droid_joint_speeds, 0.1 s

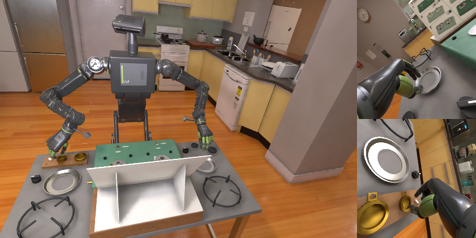R joints 28 54 -41 107 20 -102 68, 423 -406 63, -27 -22 -94, 74 -67 -5, 14, tips 15 26 124, 15 67 125, 6 43 74, -10 40 66, -22 39 60. L joints -5 64 -18 111 4 -31 62, 487 374 79, 43 1 -90, -90 0 -43, 21, tips 15 -29 125, 23 -65 126, 6 -65 125, -10 -40 66, -21 -39 60. Torso joints 424. Camera 1334 -94 799, -82 28 -50, 26 96 11

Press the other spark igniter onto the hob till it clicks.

[-0.04, 0.06, -0.05, -0.18, -0.14, -0.04, -0.01, 0.86, 0.000, 0.000, 0.000, 0.000, 0.000, 0.000, 0.000, 0.000, 0.000, 0.000, 0.000, 0.000, 0.000, 0.000, 0.000, 0.00, 0.00, 0.00, 0.00, 0.00, 0.00, 0.00, 0.78, 0.000, 0.000, 0.000, 0.000, 0.000, 0.000, 0.000, 0.000, 0.000, 0.000, 0.000, 0.000, 0.000, 0.000, 0.000, 0.000]
